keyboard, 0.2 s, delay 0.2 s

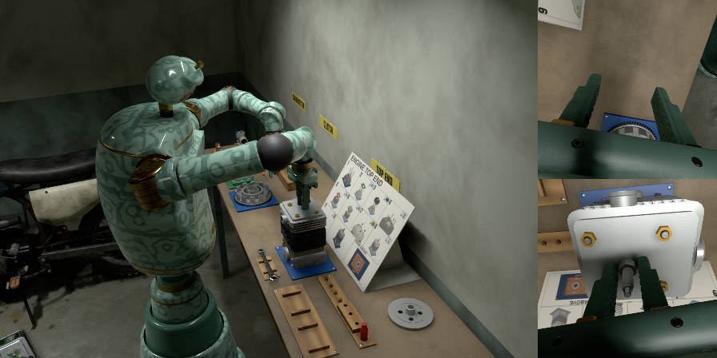R 61 763 1340, 0 100 -1, -41 0 91, 23. L -7 770 1581, 7 98 -20, -97 1 -26, 56. Base. Camera 976, -3 45 89, 100 6 0

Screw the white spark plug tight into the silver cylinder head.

R> s1 e7 x23
